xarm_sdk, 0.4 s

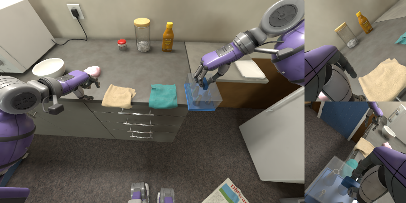R 441 -199 1050, 0 0 -100, 0 100 0, 8, tips 16 37 122, 22 60 124, 6 60 124, -10 43 56. L 439 235 1003, 28 -11 -95, -89 34 -30, 25, tips 14 -19 124, 15 -74 125, 7 -44 74, -10 -41 66. Base. Head 0 54. Camera 141 -1 1350, 58 0 -81, 0 -100 0
right.set_servo_cartesian([440.8, -199.2, 1049.6, 179.9, 0.1, -179.9])
right.set_gripper_position(69)
right.move_thumb(16.1, 37.2, 122.3)
right.move_index(22.4, 60.1, 124.2)
right.move_middle(6.2, 59.7, 123.6)
right.move_ring(-9.9, 43.0, 56.0)
left.set_servo_cartesian([438.6, 235.5, 1002.7, -162.5, -0.1, -111.0])
left.set_gripper_position(219)
left.move_thumb(14.4, -19.3, 124.1)
left.move_index(15.0, -74.0, 125.2)
left.move_middle(6.6, -44.1, 73.9)
left.move_ring(-9.8, -40.6, 65.9)
base.move(0.0, 0.0, 0.0)
head.move(0.0, 54.5)

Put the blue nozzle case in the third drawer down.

right.set_servo_cartesian([439.5, -198.8, 1051.5, 180.0, 0.2, -180.0])
right.set_gripper_position(0)
right.move_thumb(19.9, 68.5, 105.9)
right.move_index(20.3, 41.6, 116.1)
right.move_middle(5.0, 44.7, 115.9)
right.move_ring(-9.9, 43.1, 56.0)
left.set_servo_cartesian([437.4, 235.9, 1003.2, -162.4, -0.1, -111.0])
left.move_thumb(14.6, -19.1, 124.1)
left.move_index(14.8, -73.7, 125.2)
left.move_middle(6.6, -43.8, 73.1)
left.move_ring(-9.8, -40.6, 66.0)
base.move(-69.7, 60.0, -1.5)
head.move(-0.1, 54.4)
